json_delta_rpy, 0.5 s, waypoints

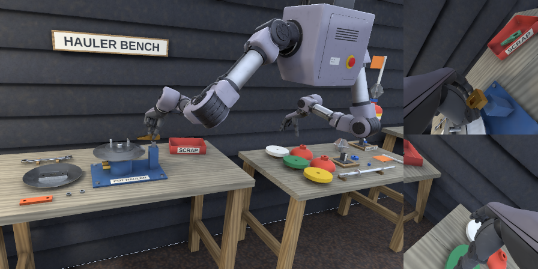R 330 -290 143, 0 0 -100, 100 0 0, 96, tips 15 -12 123, 26 105 124, 5 106 125, -16 106 122, -40 102 103. L 418 496 173, 4 27 -96, -99 16 0, 26, tips 16 -25 124, 22 -66 125, 5 -66 125, -12 -43 56, -28 -40 51. Base. Camera -710 929 580, 81 -50 -31, -50 -86 8

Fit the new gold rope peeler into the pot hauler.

{"right": {"position": {"x": 0.2, "y": 0.1, "z": 0.2}}, "left": {"position": {"x": 0.7, "y": 0.4, "z": -9.1}, "rotation": {"roll": 0.6, "pitch": 0.8, "yaw": 1.0}, "grip": 0.12, "thumb": {"thumb_x": 4.4, "thumb_y": -36.0, "thumb_z": -15.0}, "index": {"index_x": -1.5, "index_y": 18.1, "index_z": -6.3}, "middle": {"middle_x": 0.0, "middle_y": 17.9, "middle_z": -8.3}, "ring": {"ring_x": 0.1, "ring_y": 0.0, "ring_z": -0.1}, "little": {"little_x": 0.2, "little_y": -0.1, "little_z": -0.1}}, "base": {"forward": 0.0, "left": 0.2, "turn_left": 0.0}}
